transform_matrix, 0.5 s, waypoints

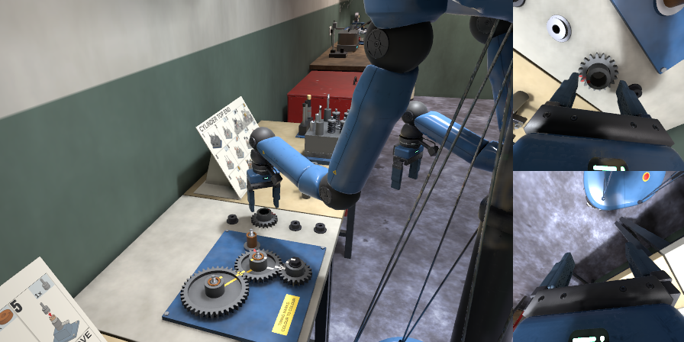R 251 -215 108, 0 0 -100, 0 100 0, 94. L 511 169 62, 1 0 -100, 42 91 1, 70. Base. Camera -303 866 697, 70 -57 -43, -65 -76 -4
right matrix: -1.000 0.000 0.000 0.251 0.000 1.000 0.000 -0.215 0.000 0.000 -1.000 0.108; gripper: 0.094
left matrix: -0.906 0.424 0.006 0.511 0.424 0.906 0.005 0.169 -0.004 0.007 -1.000 0.062; gripper: 0.070
base: 0.000 0.000 0.000

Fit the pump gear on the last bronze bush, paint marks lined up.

left matrix: -0.906 0.424 0.002 0.511 0.424 0.906 -0.003 0.169 -0.003 -0.002 -1.000 0.030
